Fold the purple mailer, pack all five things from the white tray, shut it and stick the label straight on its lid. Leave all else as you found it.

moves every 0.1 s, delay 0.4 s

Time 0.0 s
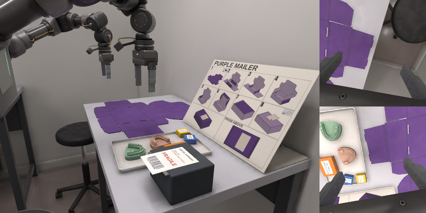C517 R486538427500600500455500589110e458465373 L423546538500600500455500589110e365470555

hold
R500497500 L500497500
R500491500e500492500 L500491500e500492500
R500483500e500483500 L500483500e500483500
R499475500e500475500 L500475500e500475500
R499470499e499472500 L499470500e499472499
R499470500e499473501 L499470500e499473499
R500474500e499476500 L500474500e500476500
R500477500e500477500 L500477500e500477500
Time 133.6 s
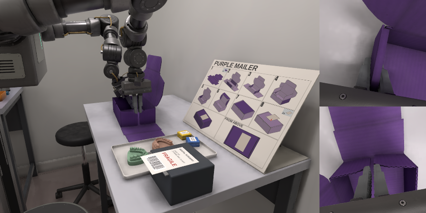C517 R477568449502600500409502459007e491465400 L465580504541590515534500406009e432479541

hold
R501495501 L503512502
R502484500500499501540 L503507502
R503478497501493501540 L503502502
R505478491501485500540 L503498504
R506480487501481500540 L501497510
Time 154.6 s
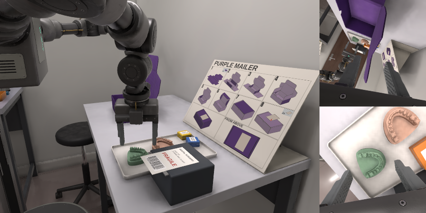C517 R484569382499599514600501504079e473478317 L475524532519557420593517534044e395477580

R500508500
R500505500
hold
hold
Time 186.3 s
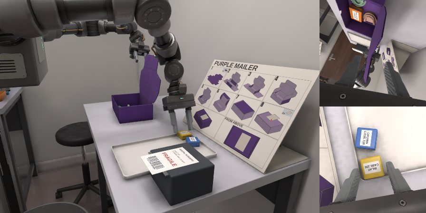C517 R521576419516591462408500460050e493475402 L475524532519557420593517534044e395477580

R499500500500500500483
hold
hold
hold
hold
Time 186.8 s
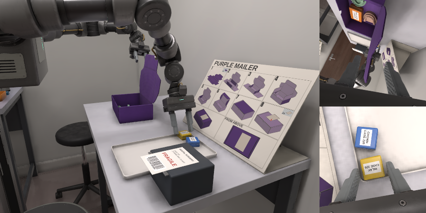C517 R521577419516591462408500460050e493475402 L475524532519557420593517534044e395477580

R500500500500500500492
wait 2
R500495500
R500484500
R499472500500498500500e498477494
R496462501500496500500e496468493
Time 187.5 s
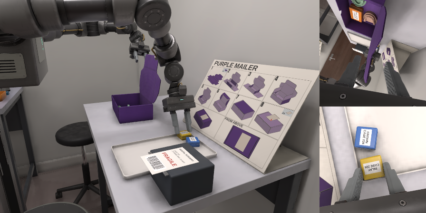C517 R521577419516591462408500460039e493476402 L475524532519557420593517534044e395477580

R490459504500491500500e494463493
R482459509500485500500
R473467514500480501500
R466476518500478501500
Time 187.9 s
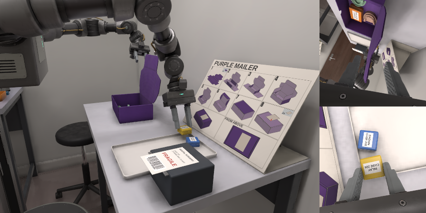C517 R521570419517591463409500459039e493472401 L475524532519557420593517534044e395477580

R462486522500478501500
R461494526500478500500
R462499530500479500500
R465501534500479500500e488495530
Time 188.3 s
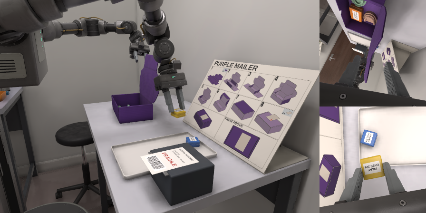C517 R514556423524591467419500441039e490458398 L475524532519557420593517534044e395477580

R468501538500479501500
R472502540500478500500
R474502541500478500500
R475503541500478500500
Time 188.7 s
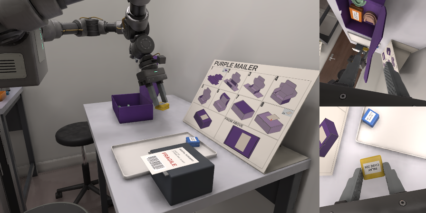C517 R499554433533591476440500420039e487453403 L475524532519557420593517534044e395477580

R476503542500478500500
R478503542500478500500e486502527
R479503542500478500500e485501526
R480502541501478500500e485500523
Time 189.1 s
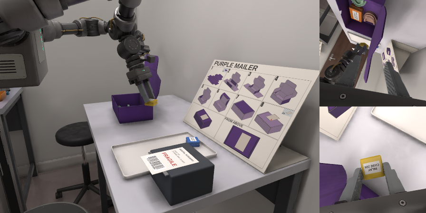C517 R489554449538591485465500406039e482452415 L475524532519557420593517534044e395477580

R481502540501479500500
R482503539501478500500
R483503538500478500500
R483503538500478500500
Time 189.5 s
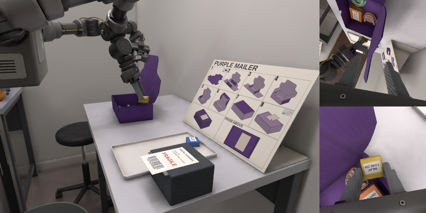C517 R480556465541591497493499400039e476453427 L475524532519557420593517534044e395477580

R484502536500482500500
R485503535
R486502534501496500500
R486502533e487515520
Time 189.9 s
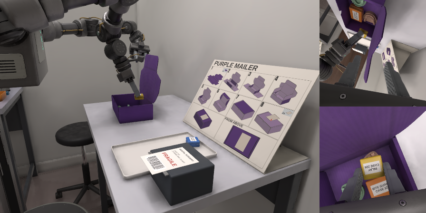C517 R473557480540591509522499402039e472455434 L475524532519557420593517534044e395477580

R490501525e492515514
R495501513e496510508
R499500503500500500500
R500500499
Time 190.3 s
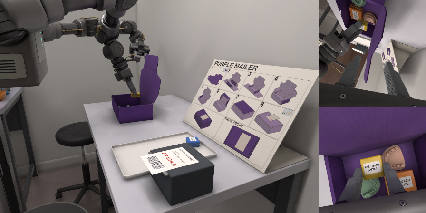C517 R468558493538591514534500406039e467457441 L475524532519557420593517534044e395477580

hold
R501503500
R505515501
R509530502e507528502
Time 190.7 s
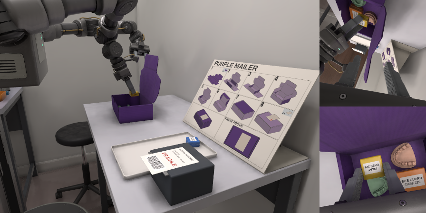C517 R466558498538591514534500406039e464461445 L475524532519557420593517534044e395477580

R509540502e510540501
R507541502e507542503
R504531501e503527502
R501519500e500514502
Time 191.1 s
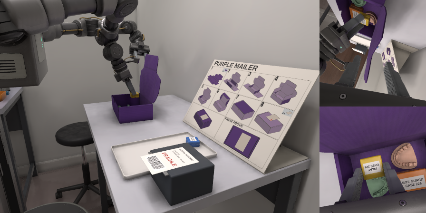C517 R467562498538591514534500406039e465462445 L475524532519557420593516534044e395477580

R499510499e499507502
R499505500500500500514e500504500
R500503500500500500508
hold
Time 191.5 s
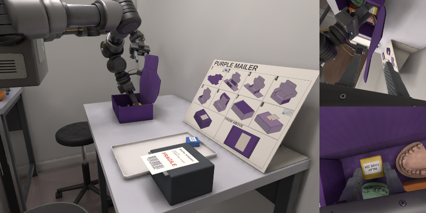C517 R469575499538591514534500406039e467476446 L475524532519557420593517534044e395477580

hold
hold
hold
hold
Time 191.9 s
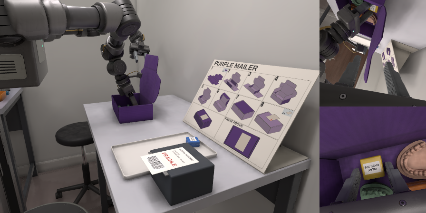C517 R469577499538591514534500406053e467479447 L475524532519557420593517534044e395477580

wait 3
R500498500
R500487500
R499473499500500500509
R497458494
R494453486
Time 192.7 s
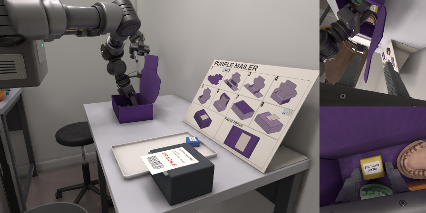C517 R469577499538591514534500406047e467479447 L475524532519557420593517534044e395477580

R496454473
R499461462e511458473
R506472451e513459467
R509483445500501501500e516467463
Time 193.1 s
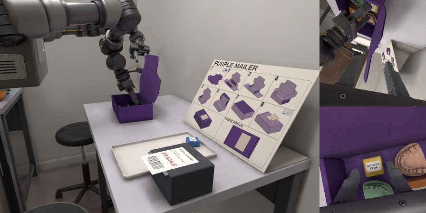C517 R469569498538591514534500406056e468472445 L475524532519557420593517534044e395477580

R512493441499503503500
R515498440499504504500
R518501440498504505500
R521503441498504505500
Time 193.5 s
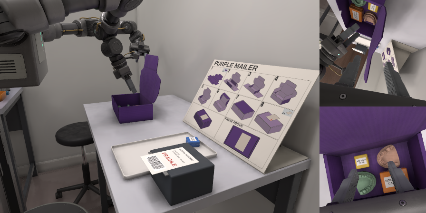C517 R468554486539591514535500406056e471457436 L475524532519557420593517534044e395477580

R525503444498505505500e523501442
R528503446499505504500e520502438
R532502449499505504500e518505433
R535503451499505504500e516512430
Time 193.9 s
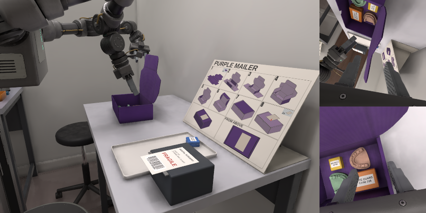C517 R473552464535593512531501405056e481452418 L475524532519557420593517534044e395477580

R538503455499505505500
R540502457499505505500
R542501462499504504500
R542502465498504504500
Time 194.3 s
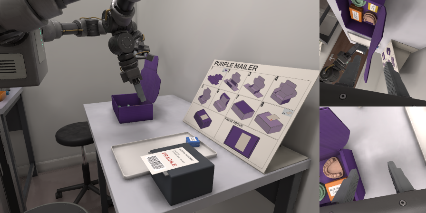C517 R484553443531595509525501403056e489453394 L475524532519557420593517534044e395477580

R542503468498504504500
R541505469499505504500e497507473
R539508471499505504500
R537511473499505504500
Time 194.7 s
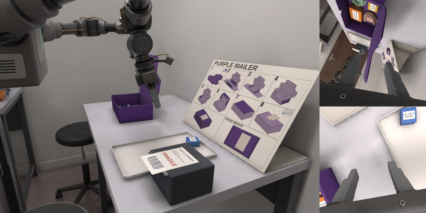C517 R498553427525597506519502402056e492458370 L475524532519557420593517534044e395477580

R532516476499505504500
R528521479499504503500
R520526485499503503500
R513528490
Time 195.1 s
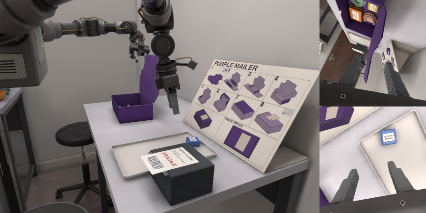C517 R514555415519598503513501401056e491461358 L475524532519557420593517534044e395477580

R506520496
R502509498500501499500
hold
hold
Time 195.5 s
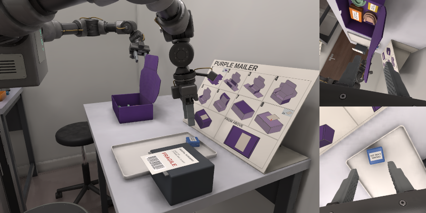C517 R525563406514599501508500400056e492467356 L475524532519557420593516534044e395477580

hold
hold
R500511500500499500494
R499521501
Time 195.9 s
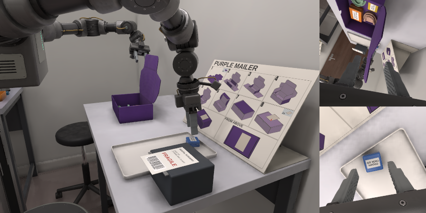C517 R527568405514599501507500400056e492471357 L475524532519557420593517534044e395477580

R499527500500499501500e503521500
R500523500e502519499
R500518499e501515498
R500512500
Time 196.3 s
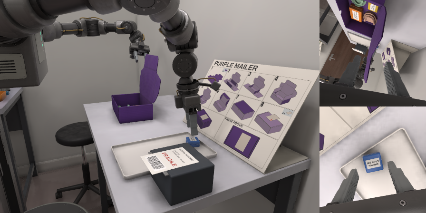C517 R527570405514599501507500400055e492471357 L475524532519557420593516534044e395477580

R500507501
R499505501
hold
hold
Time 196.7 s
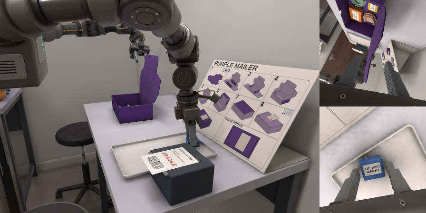C517 R527579405513599501508500400050e493478357 L475524532519557420593517534044e395477580

hold
R500499500500500500484
R500500500
hold
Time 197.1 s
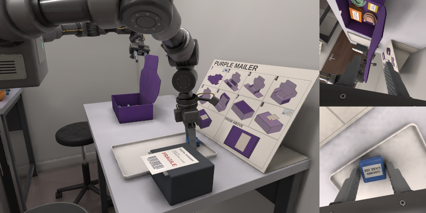C517 R526581406513599501508500400050e494480358 L475524532519557420593517534044e395477580

hold
hold
R500500500500500500492
hold
hold
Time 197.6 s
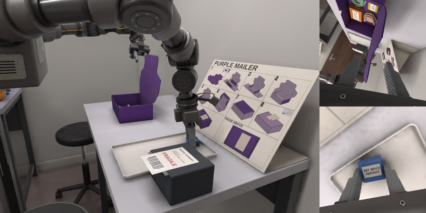C517 R526580406513599501508500400039e494480358 L475524532519557420593517534044e395477580

R500495500
R500484500
R498469501
R493454504500499500500
R484449509500497500500
R472452517500496500500
R461463523500495500500e496472506
R452475529500495500500
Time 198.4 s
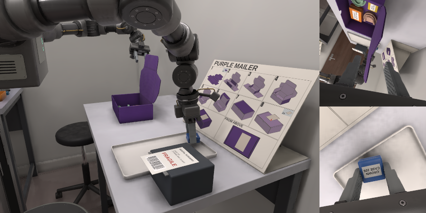C517 R526575406513599501508500400039e493477357 L475524532519557420593517534044e395477580

R447486532500494501500
R446494535500495501500
R448498538500495501500
R450501541500495501500
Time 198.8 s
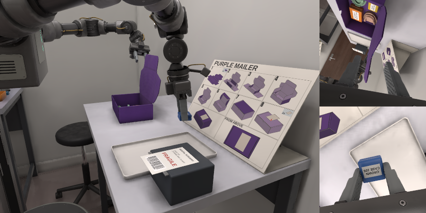C517 R517557411514599502512500401039e491466356 L475524532519557420593517534044e395477580

R453503544500494501500e502496554
R456503546500494501500e499496558
R460504547500495500500e495497562
R462504548500495500500
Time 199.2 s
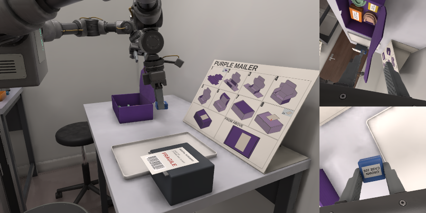C517 R498553424514599503519500402039e492461366 L475524532519557420593517534044e395477580

R465504548500495500500
R468504547500495500500
R470504546501495500500
R473504544501496500500
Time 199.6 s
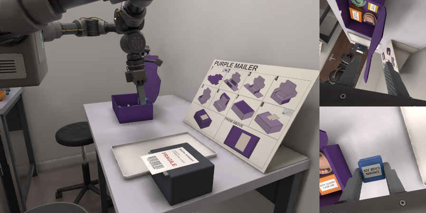C517 R481555441513599504526500403039e492460388 L475524532519557420593517534044e395477580

R475504542e482502543
R477504540500499500500
R482503531
R490502517
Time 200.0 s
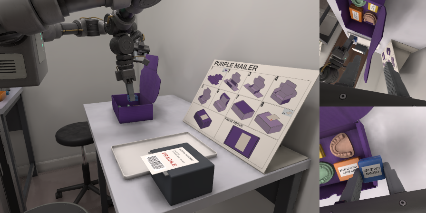C517 R468556459513599504532500405039e488461410 L475524532519557420593517534044e395477580

hold
R501500499
hold
hold
